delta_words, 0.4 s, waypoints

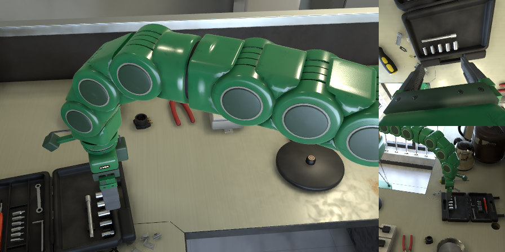R -162 655 533, 0 100 0, -26 0 96, 90. Camera 759, 0 68 74, 100 0 0

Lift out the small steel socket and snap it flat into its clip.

done
